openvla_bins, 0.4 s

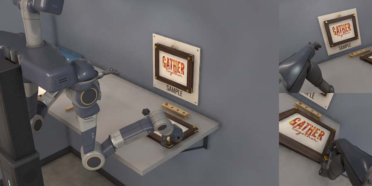R 133 224 1792, -9 79 61, 73 -36 57, 15, tips 18 26 107, 17 67 108, 7 44 68, -10 42 60, -22 40 54. L -151 -29 2090, 73 61 31, -58 79 -20, 96, tips 15 36 106, 21 -129 107, 4 -130 108, -12 -131 104, -31 -125 83. Base. Camera 1964, -3 -89 -46

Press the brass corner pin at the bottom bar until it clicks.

128 126 127 128 128 128 37 128 128 128 128 128 128 128 127 130 128 128 129 128 128 129 128 128 128 128 128 128 255 128 128 128 128 128 128 128 128 128 128 128 128 128 128 128 128 128 128
